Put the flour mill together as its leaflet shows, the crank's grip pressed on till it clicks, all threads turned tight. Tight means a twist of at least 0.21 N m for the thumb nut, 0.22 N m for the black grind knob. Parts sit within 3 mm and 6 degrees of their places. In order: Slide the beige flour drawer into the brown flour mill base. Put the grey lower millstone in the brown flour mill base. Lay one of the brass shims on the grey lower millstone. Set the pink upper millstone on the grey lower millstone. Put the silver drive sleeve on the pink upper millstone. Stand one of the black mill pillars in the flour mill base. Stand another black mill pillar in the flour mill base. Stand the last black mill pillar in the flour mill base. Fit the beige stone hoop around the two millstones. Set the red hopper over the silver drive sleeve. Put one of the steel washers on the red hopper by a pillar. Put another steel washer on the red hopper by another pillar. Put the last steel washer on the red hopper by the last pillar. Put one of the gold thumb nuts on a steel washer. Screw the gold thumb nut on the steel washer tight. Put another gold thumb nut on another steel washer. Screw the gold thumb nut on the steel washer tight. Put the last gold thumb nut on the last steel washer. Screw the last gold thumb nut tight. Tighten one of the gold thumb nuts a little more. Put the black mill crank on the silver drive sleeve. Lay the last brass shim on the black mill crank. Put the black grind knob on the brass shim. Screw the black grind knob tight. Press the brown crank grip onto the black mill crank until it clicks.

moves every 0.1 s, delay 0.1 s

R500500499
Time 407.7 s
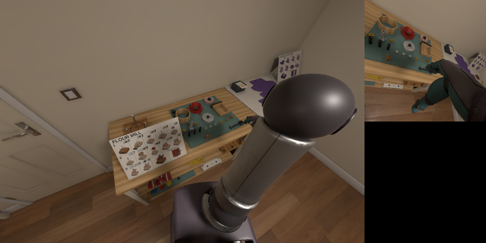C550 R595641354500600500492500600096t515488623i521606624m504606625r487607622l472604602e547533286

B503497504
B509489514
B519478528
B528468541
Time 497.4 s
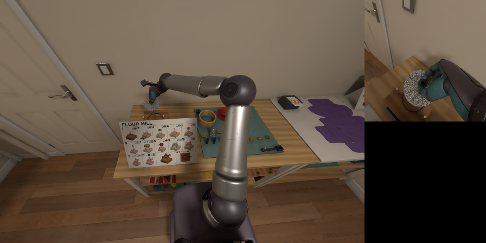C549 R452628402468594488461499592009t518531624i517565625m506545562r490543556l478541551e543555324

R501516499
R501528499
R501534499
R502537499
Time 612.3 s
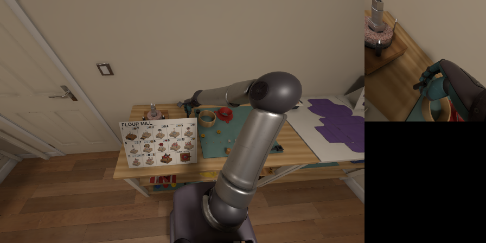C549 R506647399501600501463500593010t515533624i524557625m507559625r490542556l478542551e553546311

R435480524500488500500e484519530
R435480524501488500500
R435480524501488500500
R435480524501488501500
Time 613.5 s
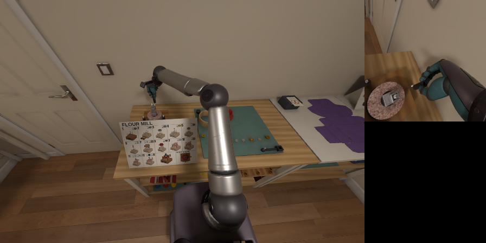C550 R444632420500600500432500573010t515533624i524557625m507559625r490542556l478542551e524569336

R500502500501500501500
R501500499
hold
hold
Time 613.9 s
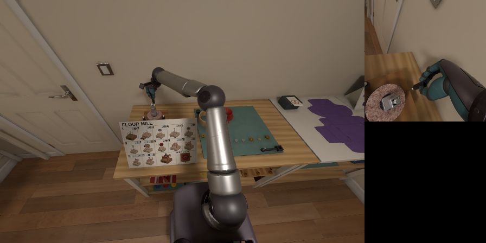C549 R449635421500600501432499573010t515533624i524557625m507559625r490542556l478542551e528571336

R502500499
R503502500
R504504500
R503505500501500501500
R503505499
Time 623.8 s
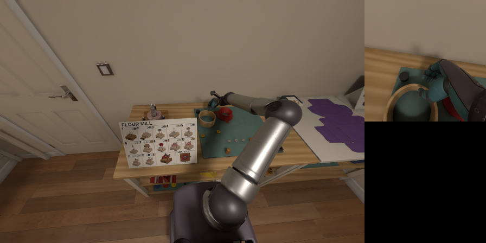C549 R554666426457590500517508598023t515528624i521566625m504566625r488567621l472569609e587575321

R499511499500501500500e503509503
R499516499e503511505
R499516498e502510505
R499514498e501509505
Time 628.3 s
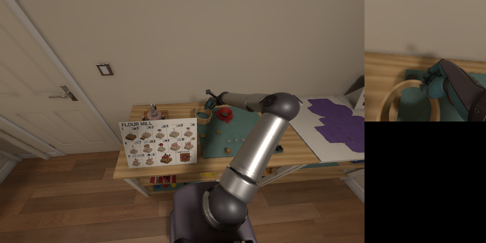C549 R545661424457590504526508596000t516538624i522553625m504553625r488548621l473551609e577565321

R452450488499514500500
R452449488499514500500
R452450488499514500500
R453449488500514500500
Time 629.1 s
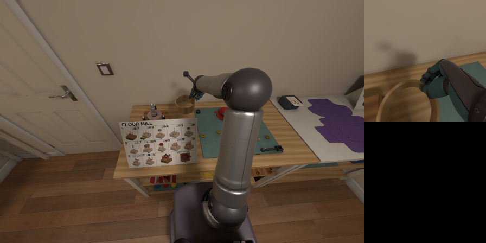C549 R513628417460590517556509582000t516538624i522553625m504553625r488548621l473551609e533540304

R450454488499515501500e471495482
R447460487500516500500e472498487
R442471486500517500500
R438483485500519501500
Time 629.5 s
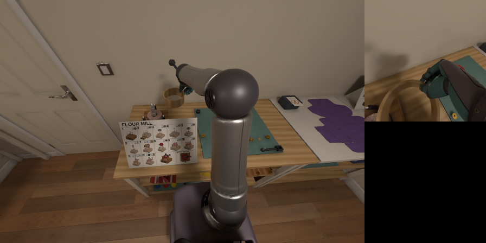C549 R498615414463590522568510573000t516538624i522553625m504553625r488548621l473551609e526538299

R436499485500519501500
R437511485500519501500
R445525486500517501500
R455535489500513501500
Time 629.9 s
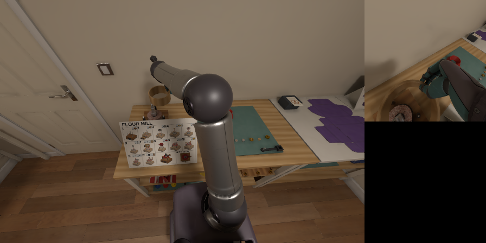C549 R478612410468590530581510557000t516538624i522553625m504553625r488548621l473551609e514542300

R472544492500509501500
R486548495
R496543498
R500534498
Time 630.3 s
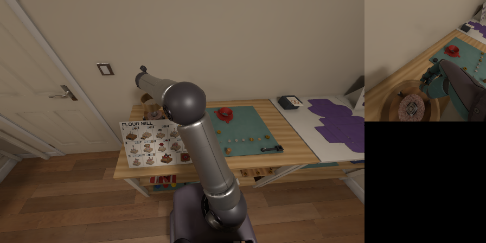C550 R460624407471590533588511547000t516538624i522553625m504553625r488548621l473551609e497547304

R501521499
hold
hold
Rt500526488i498485493m501492496r500499500
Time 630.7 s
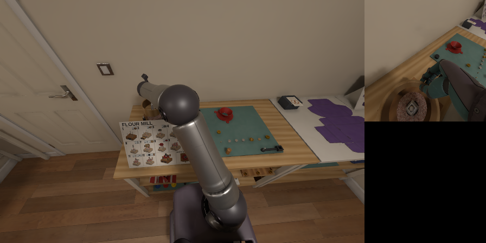C550 R460633407471590534588511547000t516538624i522553625m504553625r488548621l473551609e495549306

hold
hold
hold
R502499498
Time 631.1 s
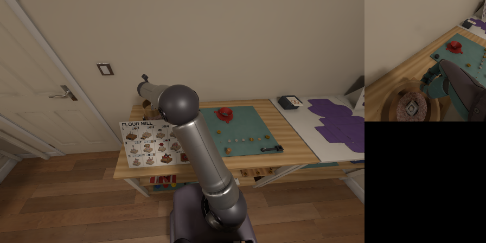C550 R460634407471590533588511547000t515538624i520553625m505553625r487548621l473551609e495550306

R503499498
hold
hold
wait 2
R501503501498500500500
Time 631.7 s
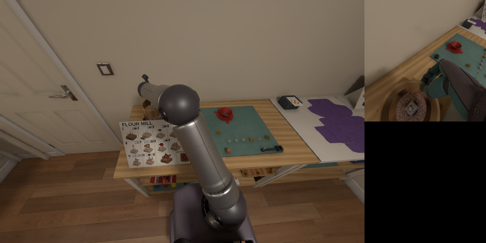C550 R460634407471590533588511547000t515538624i520553625m505553625r487548621l473551609e495549306

R500507502496500499500
R500512502496500499500
R501515501
R501515499
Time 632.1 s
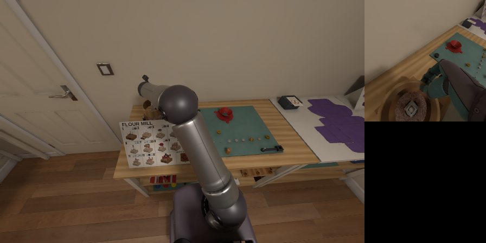C550 R460636408472591530588511546000t515538624i520553625m505553625r487548621l473551609e494551308

R501514498
R501509498
hold
hold
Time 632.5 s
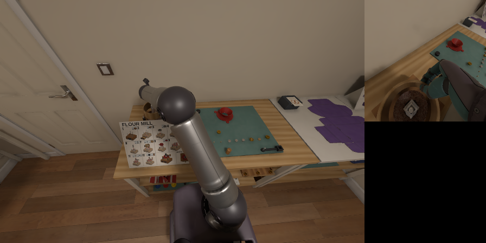C550 R460641408472591530588511546000t515538624i520553625m505553625r487548621l473551609e493553309

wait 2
R501500499
R501502499
R501505499
R501506499
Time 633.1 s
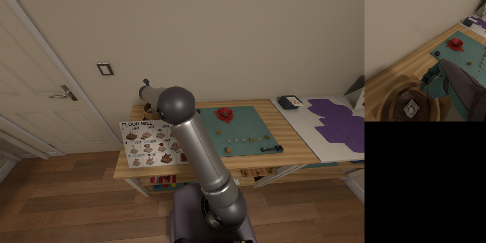C550 R460642408472591530588511546000t515538624i520553625m505553625r487548621l473551609e493553309

R501506499
R502506499
R502506499
R502506499
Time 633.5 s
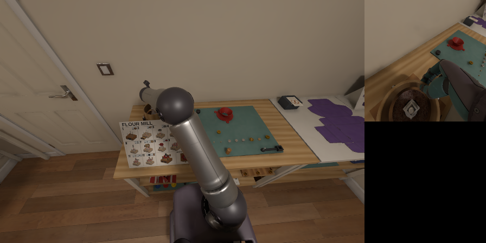C550 R460644408472591530588511546000t515538624i520553625m505553625r487548621l473551609e492554310

R501506499
R501506499
R501507499e501504505
R501507498
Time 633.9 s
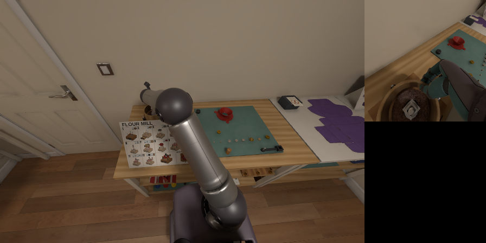C550 R460647408472591530588511546000t515538624i520553625m505553625r487548621l473551609e491555310

R501507498
R501506499
R501506499
R501506499
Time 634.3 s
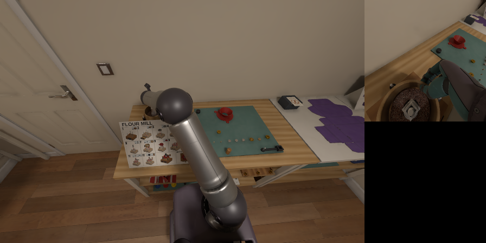C550 R460649408472591530588511546000t515538624i520553625m505553625r487548621l473551609e491556311

R501506499
R501506499
R501506499
R501506499
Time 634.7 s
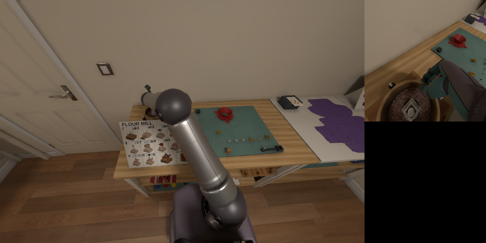C550 R460652408472591530588511546000t515538624i520553625m505553625r487548621l473551609e490557312

R501507499
R501507499
R502507499
R502506499
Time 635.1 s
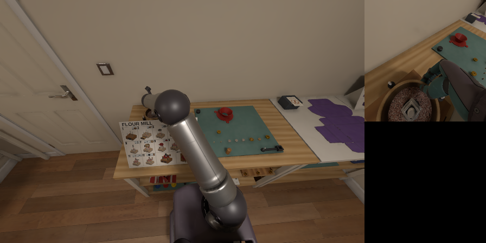C550 R460654408472591530588511546000t515538624i520553625m505553625r487548621l473551609e490557312

R502505499
hold
hold
hold
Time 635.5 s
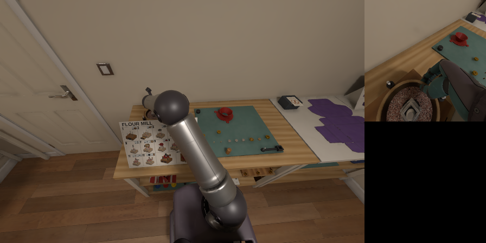C550 R460656408472591530588511546000t515538624i520554625m505553625r487548621l473551609e489558313

Rt501516494i500491497m500495498
Rt500503499i500498499m500499499r500499500
Rt500498500i500502500m500502500r500502500l500502500
Rt500496500i500503500m500504500r500505500l500504500
Rt499492500i500507500m500509500r500510500l500510500
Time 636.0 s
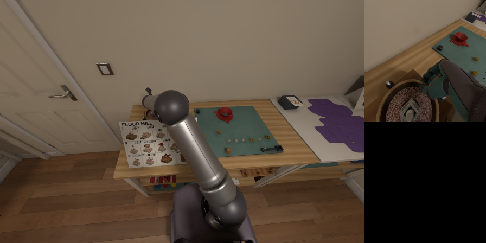C549 R467657407472591530588512546003t515537624i520556625m504555625r487549622l473551609e495559312

Rt499491501i500508500m500510500r500511500l500514500
Rt499489501i501506500m500506500r500509500l500511500
Rt500489501r500507500
R499495499t500489502i501500500
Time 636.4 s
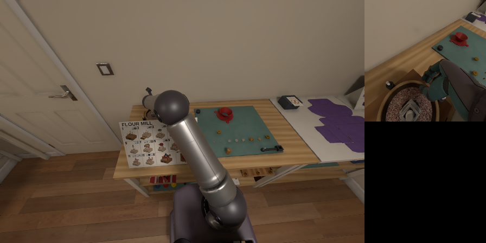C549 R467657407472591530588512546015t515534623i520564625m504564625r487561621l473565609e495559312

R499482498t499489502
R499468498t499489502
R501454499t500499501
R502448499t500505500
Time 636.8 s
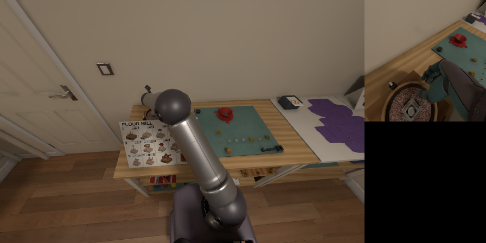C550 R460650407472591530588512546025t514523625i521563625m504564625r487564621l473566609e490557312

R502445500t501507500
R501449499
R501457499
R501468499
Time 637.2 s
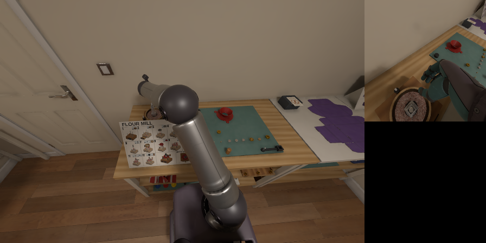C550 R460633408472591530588512546019t515530625i521563625m504564625r487564621l473566609e495551308

hold
hold
R501497499
hold
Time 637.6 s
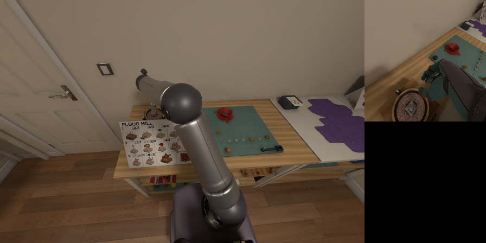C550 R460627408472591530588512546018t515530625i521563625m504564625r487564621l473566609e496549306

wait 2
Rt500495501i500508501m500502500
Rt499476502i500527500m499517501r500509501l499503500
Rt499453495i500549492m499542496r499528500l498516500
Rt498446486i500554484m500554489r500548494l495534494
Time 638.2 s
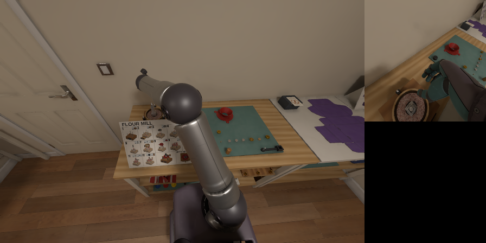C550 R460627408472591530588512546044t515517627i521580626m504573626r487568622l472567610e496549306

Rt500456480i500537485m500545485r501552486l497551479
Rt500475484i500521487r501536486l498540478
Rt501490491m500514491l500525480
Rt501497496r500510493l501509490
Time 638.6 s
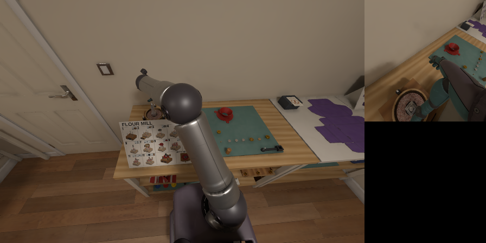C550 R460627408472591530588512546096t514466608i521627609m504625612r488624610l468618591e496549306

R502499499t501502502i500497503m500497503r500499502l503496503
R513503501499498499500t500510509i500489510m500488510r500489509l503490510
R528507504499496497500t500511510i500488510m500487510
R546513507498493496500t500511508m500494504r500494504l501497503
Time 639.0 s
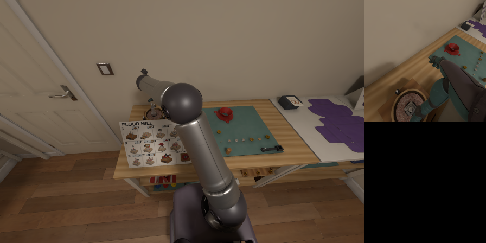C550 R462628408472592529587511547096t515469612i521623614m504622616r488621613l471616593e497549306

R560517509498492495500t500506504i500497501r500497501l501498501e525492506
R567520509497490494500t500502500i500495502m500498500
R569521510497490493500t500497498i500498502m500497502r500499501
R569521510497490493500t500499499
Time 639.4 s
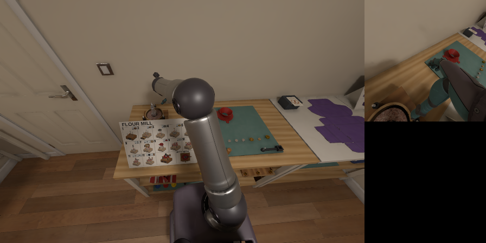C550 R480634411475594524583508555096t515478617i521615618m504617618r488616616l473610598e503546308

R569521510498490493500t500503502i500501500m500501500
R570521510498490494500t500513505i500493502m500497501l499503498
R571521510498490494500t502502501i500499500m500500501
R571522510497490493500t500499499m500500501
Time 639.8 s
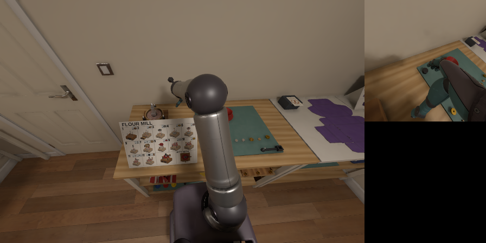C549 R508642414480596519577503564096t515483620i521612620m504615620r488616616l473611598e517547310

R570522510497490493500m500501500
R570522510497490493500
R570521510498490493500e534509519
R570522509498490494500t500499500
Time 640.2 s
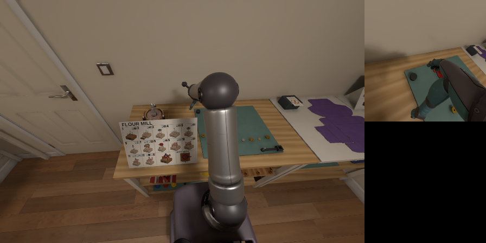C549 R531649418486598514569500572096t515479618i521614619m504615620r488616616l472613596e525548315

R569522510498489494500
R570522510498490494500
R569522510498490493500
R569521510498490493500
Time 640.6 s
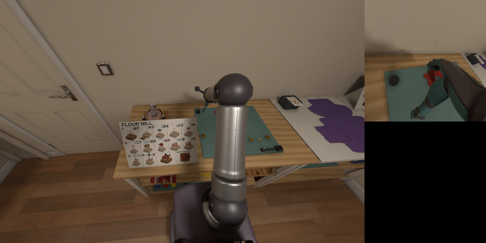C549 R553657421491599510560498580096t515479618i521614619m504615620r488616616l472613596e537552321

R569521510498490493500
R568521509498490494500
R565521509498490494500
R555517507498492495500
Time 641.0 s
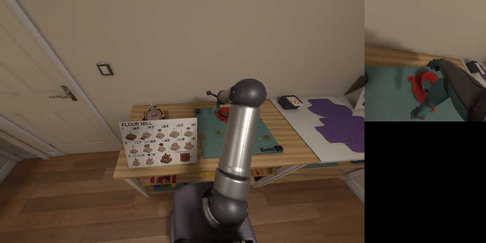C549 R578665425499600506549496587096t515479618i521614619m504615620r488616616l472613596e556561327

R543513506499494496500
R526507503500496497500
R513503501
hold
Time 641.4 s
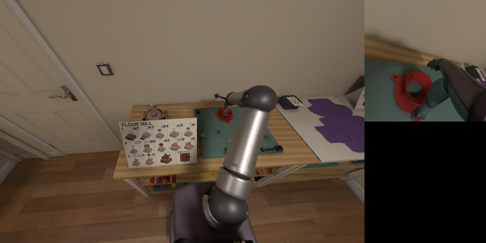C549 R589669427502600504544495590096t515479618i521614619m504615620r488616616l472613596e565566328

hold
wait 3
R498500499
hold
hold
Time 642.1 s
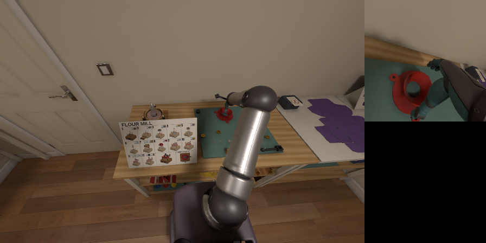C549 R589669427503600505543495590096t515479618i521614619m504615620r488616616l472613596e565566328

hold
hold
R499505499
R499511498
R499516498
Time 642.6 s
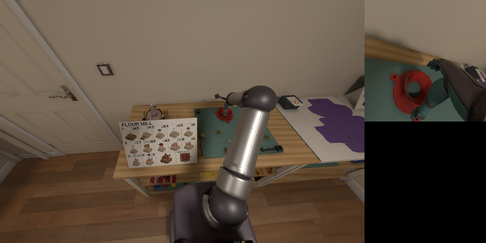C549 R589669427503600505543495590096t515479618i521614619m504615620r488616616l472613596e565566328

R500517498
R500514499
R500511499
R500507499
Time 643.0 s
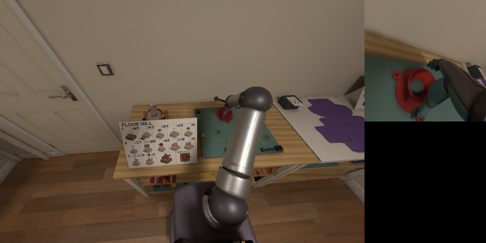C549 R589674427502600505543495590096t515479618i521614619m504615620r488616616l472613596e564569330

hold
hold
Rt500505503i500495503m500495503r500494503l500495503
hold
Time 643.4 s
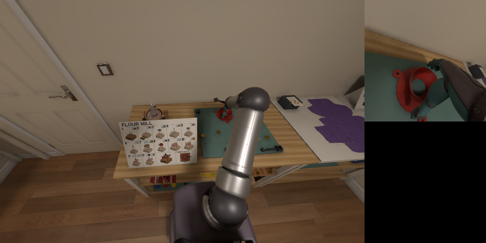C549 R589677427503600505543495590096t515479618i521614619m504615620r488616616l472613596e563570331

Ri500495503m500495503r500495503l500496503
Rt500505503i500495503m500495503r500496503l500495504
Ri500495502m500495502r500496502
Rt500505502i500495502m500494501r500495502l500495503
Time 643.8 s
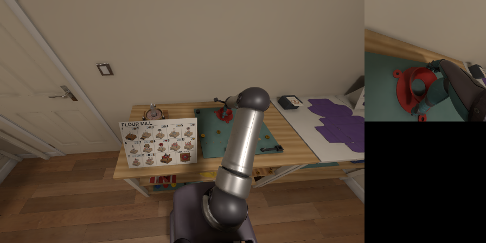C549 R589676427503600505543495590096t515484621i521609623m504610624r488610620l472608600e563570331

Rt500506502i500496501m500494500r500494501l500496502
Ri500502499m500494500
Rm500494500r500495500l500500501
Rt500499500m500499501r500496500l500499501
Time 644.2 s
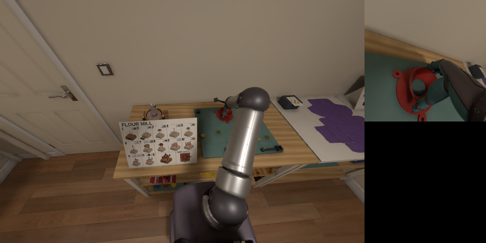C549 R589676427503600505543495590096t515489623i521605624m504603625r488603622l472601604e563570331

Rt500516503i500492502m500495501l500498501
Rt501534504i499483504m500490501
Rt502548501i499477504m500486500
Rt502546501m500485500r500493501
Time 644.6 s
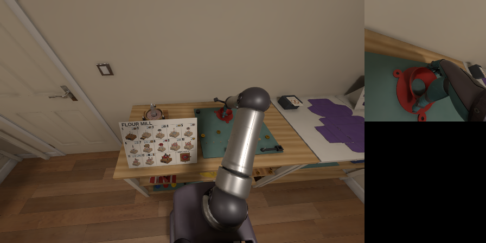C549 R589676426502600505543495590096t515490623i521605624m504602625r488600622l472599605e563570331

Rt501544500i499474505m500482500r500492501l500499501
Rt500542500m501481500r500491501
Ri500473505r501492501
hold
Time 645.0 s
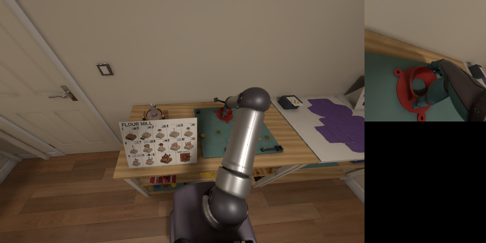C549 R589676427502600505543495590094t516495625i520606624m503602625r487599622l472599605e563570331

hold
R499496499e504500498
R500493499t498544500e505498497
R500488499
R500485499
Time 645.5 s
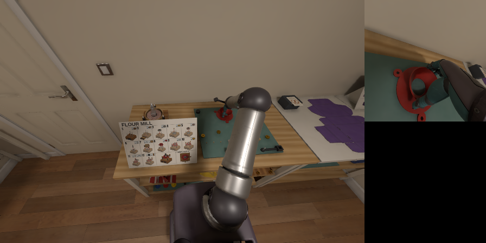C549 R589676427502600505543495590094t516494625i521605624m504602625r487599622l472598606e564569330

R500484499
R500484499
R500488499
R500492499
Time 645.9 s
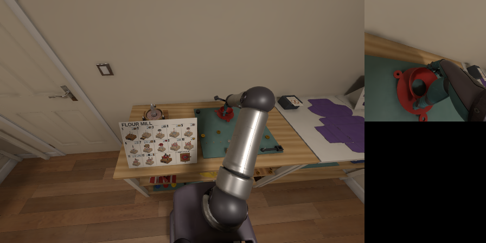C549 R589672426502600505543495590094t515494625i521604624m504601625r487598622l472598606e565567329

hold
hold
R487490497500498500500
R473481494500495500500
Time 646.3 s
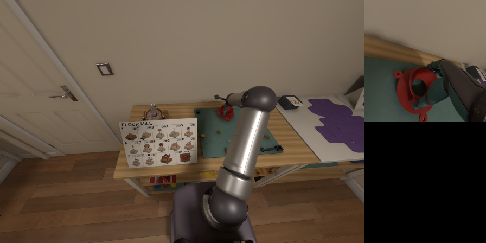C549 R589670426502600505543495590094t515494625i521604624m504601625r487598622l472598606e565567328

R456470491500491501500
R447465489500488501500
R442462488500487501500
R440461488500487501500
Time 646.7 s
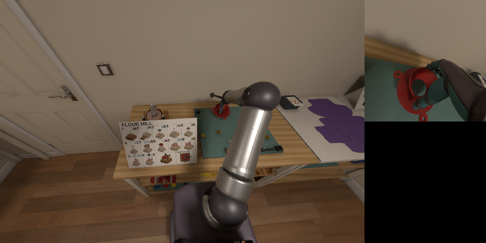C549 R576662424501600505535495594094t515494625i521604624m504601625r487598622l472598606e562560324

R439461488500487501500
R439461488500487501500
R439461488500486501500t501544501i499476505m500483500e495482479
R439461488500486501500e496484480
